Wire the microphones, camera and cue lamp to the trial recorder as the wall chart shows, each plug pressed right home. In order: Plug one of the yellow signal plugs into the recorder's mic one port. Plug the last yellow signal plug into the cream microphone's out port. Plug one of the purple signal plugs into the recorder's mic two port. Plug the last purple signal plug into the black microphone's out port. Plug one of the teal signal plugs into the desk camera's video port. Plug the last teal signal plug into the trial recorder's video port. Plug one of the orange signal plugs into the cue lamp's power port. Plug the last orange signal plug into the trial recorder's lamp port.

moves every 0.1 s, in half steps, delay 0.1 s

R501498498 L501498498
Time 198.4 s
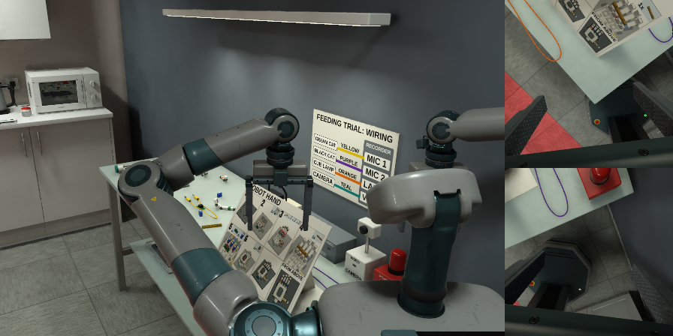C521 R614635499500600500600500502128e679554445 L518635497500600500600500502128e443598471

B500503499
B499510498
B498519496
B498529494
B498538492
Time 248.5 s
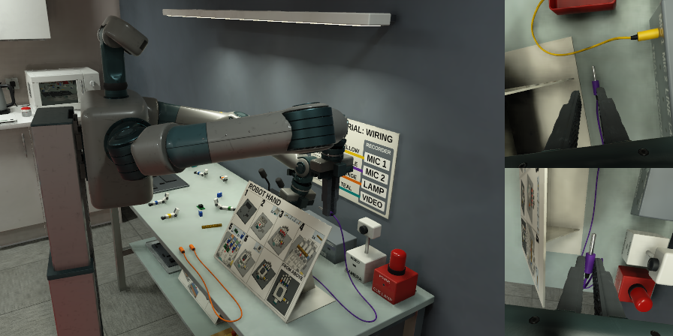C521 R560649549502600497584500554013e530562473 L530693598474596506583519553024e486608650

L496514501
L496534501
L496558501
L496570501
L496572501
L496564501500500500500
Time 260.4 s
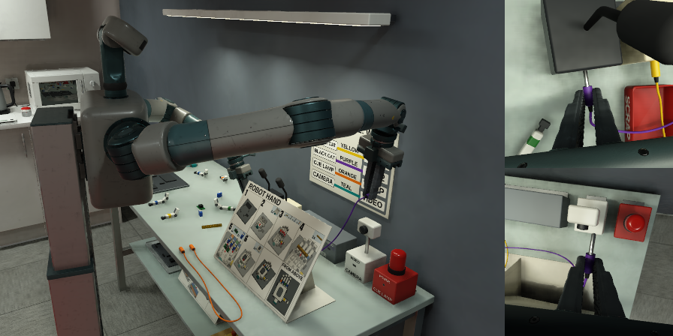C521 R588634549494599516553517417013e531561479 L501702677534592482550465421013e403609717

L519496511
L521498514501498498500
L523498514
L524498515
L526498517
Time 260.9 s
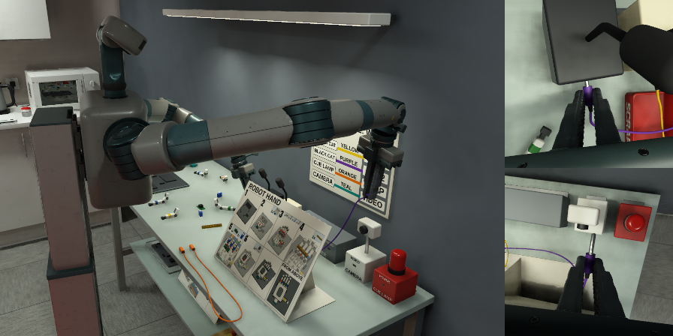C521 R588634549494599516553517417013e531561479 L504701679534592481551465421013e405610717

L521498514
hold
hold
L510498508503498497500
hold
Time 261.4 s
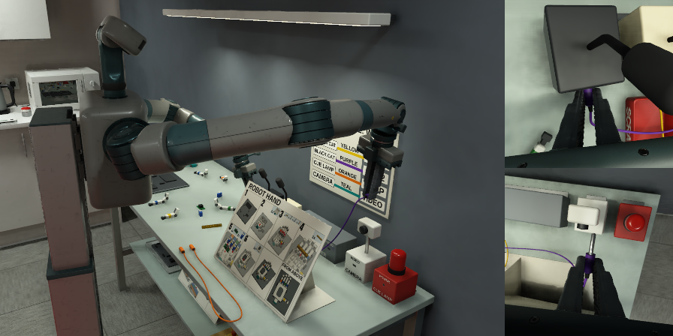C521 R588634549494599516553517417013e531561479 L506701680534592481551466421013e407610717

hold
hold
L505498504
L500498500501498496517
L498498499
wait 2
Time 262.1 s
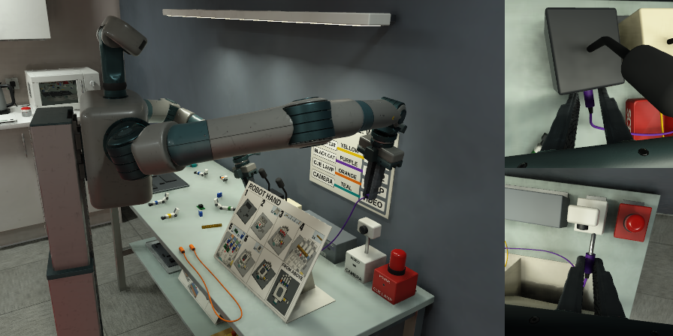C521 R589635549494599516553517417013e531561479 L506702680535592482551465421030e406610717

L495492496
L491476501
R496500499 L489456507502500501500
R486514510497500501500 L485434506e489466509
R475532523496500501500e507504523 L482418496504502506500
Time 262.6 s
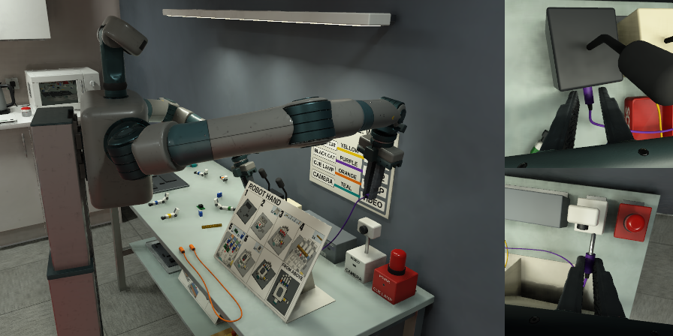C521 R588635549494599516553517417013e531561479 L505698680535592483551466421030e404607718

R458556543492500499500e509508535 L483412464509502511500
R444574557490500499500e512512544 L483410433513502517500
R435588566488500498500e515520556 L488412407516502520500
R431592569487500500500e516524565 L490414395518502521500
R429596571487500500500e515526573 L491414391520502522500
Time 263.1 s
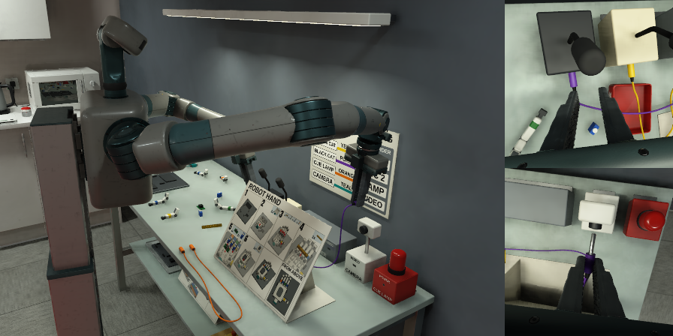C521 R579648559495599510553511416013e533563487 L502680670527596489553476419030e412600717

R428594573487500500500 L491414393519502524500
R425594571487500500500 L490416395517502523500
R425592571487498500500 L489422403516502520500
R426588572490498499500 L492436419513502517500
R428582574492498499500e503538594 L494452439511500512500
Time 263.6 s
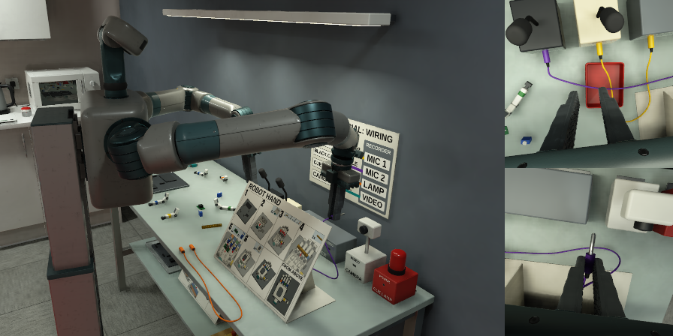C521 R565667574495600500553503415013e535569503 L501664650512599501554494416030e435592709

R431574576494500500500 L494470462507500509500
R433566578
R435562577
R435560577499500502500e491544580
R436558575e489546581
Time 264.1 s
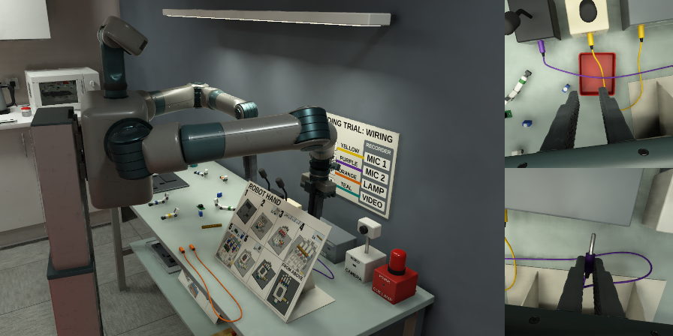C521 R551682589495600496553499415013e534576520 L500660644507600505554500416030e441589706

R436560575e485546586
R438558574
R443556571
R458552560
R475548548503500497500
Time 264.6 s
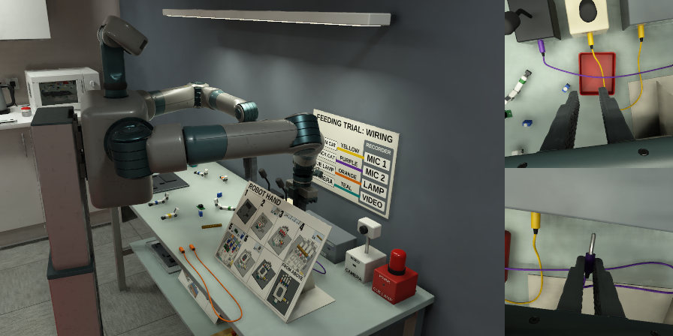C521 R539695606494600495554499416013e531585536 L500660644507600505554500416030e441589706

R488542534506500496500
R498534525506500494500
R499522515
hold
hold
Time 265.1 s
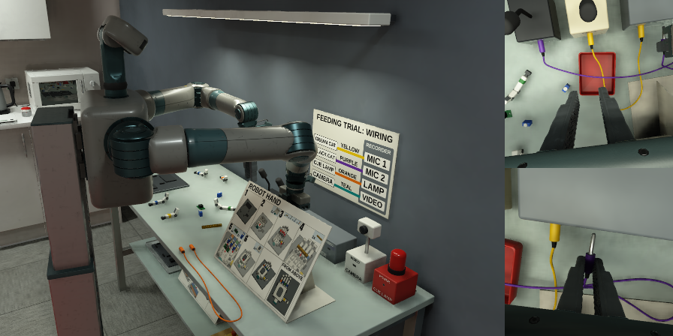C521 R538702611496600498554500416013e529590540 L500660644507600505554500416030e441589706

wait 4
L499498496
hold
hold
R503498499 L499498496
R508498501501500498500
R509498503
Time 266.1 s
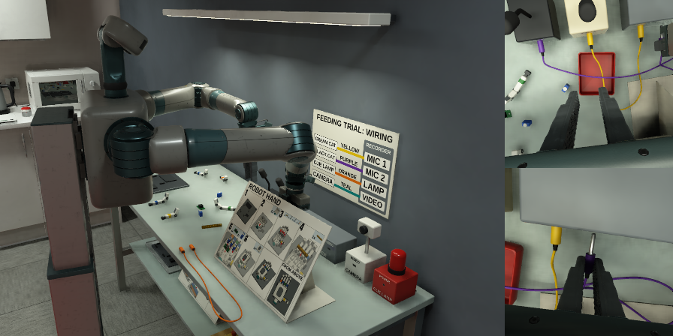C521 R538702612497600498553500415013e529590540 L500660644507600505554500416030e442589706

R509498503
R509498503
R509498503e495506513
hold
hold
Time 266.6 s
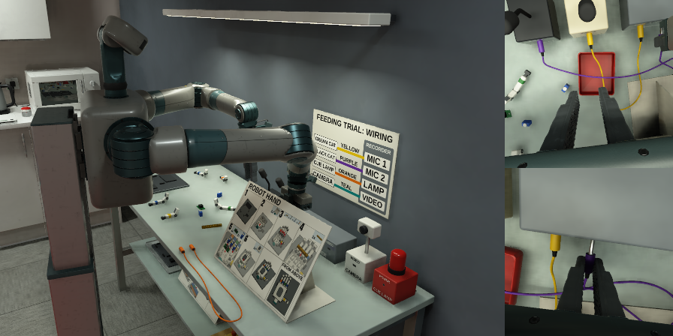C521 R540702613497600498554500416013e529591542 L500660644507600505554500416030e442589706

hold
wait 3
R506498500
R513498505
R518498508
R520498509501500498500
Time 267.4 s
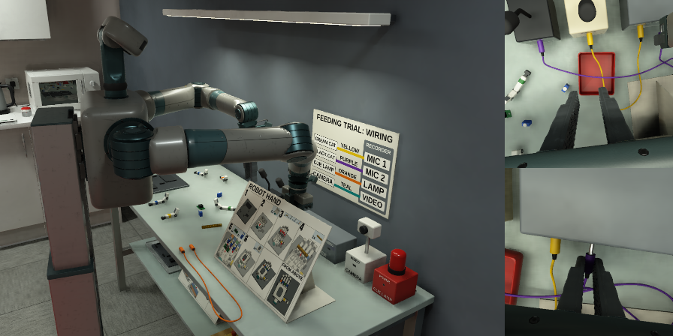C521 R541702614497600498554500416013e528591543 L500660644507600505554500416030e442589706

R522498510
R524498510
R525498513
R527498514 L501498498
R524498510
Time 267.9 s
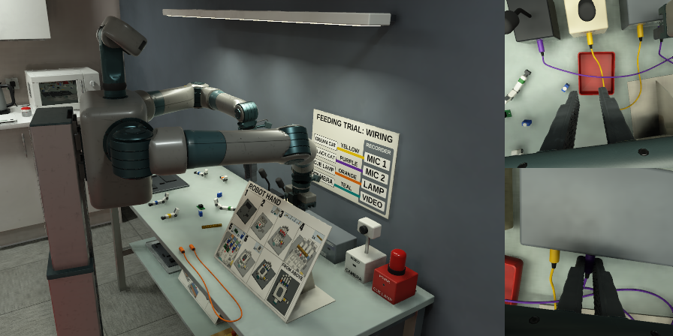C521 R545702616496600498554500416013e527594545 L500659644507600505554500416030e442589706

hold
hold
hold
hold
R506498500 L518494515501504498500
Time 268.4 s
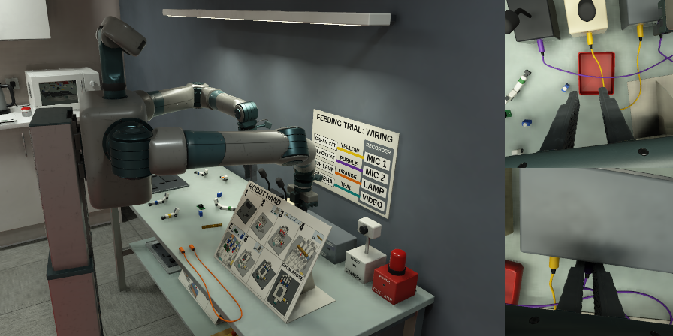C521 R545702616496600498554500416013e527595545 L500659644507600505554500416030e442589706

R501498498501502496517 L540488531501508498500
L570480556501514496500
R495496496 L589474573502520494500e503486499
R492478493 L600468583503522491500e507482498
R490458492 L605464589505524491500
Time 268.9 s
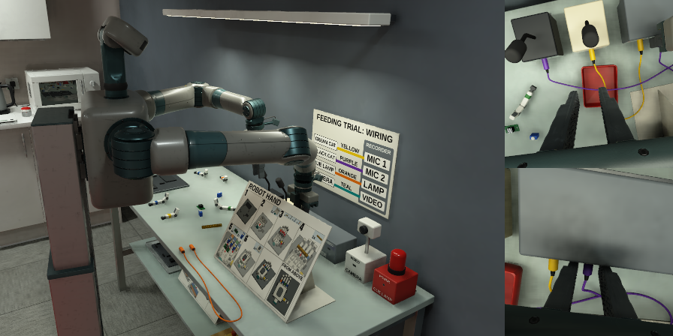C521 R546702616498600498553500415030e527593545 L514656655510599504546499411030e441587706

R490436492501500498500 L605466587505524491500
R490422492501502498500 L600468583505522491500
R493406495503506497500e506432483 L584474569505518491500
R496392501504510495500e500418487 L564480554505514493500e520492490
R501380504505516493500 L538486530
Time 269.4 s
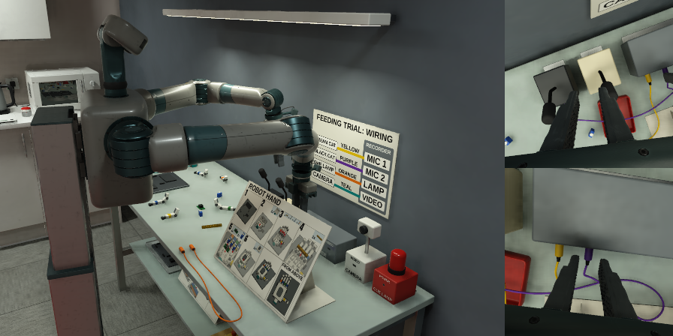C521 R544688616499600499552500414030e529580541 L531651670515599504533499406030e445585704

R502372507503520492500 L518490515
R504368508503522491500
R503368510503522491500e486418493
R506376508505522491500e484422497
R504388508505520493500
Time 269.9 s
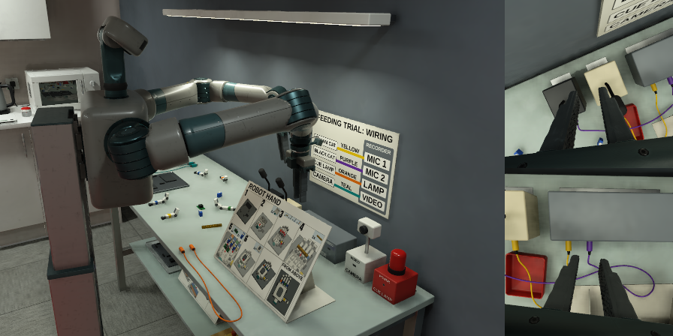C521 R545663618506600502539499408030e527562538 L535650673516599505531500405030e445584704

R504408506505516493500
R501430503502512494500
R500456500
hold
hold
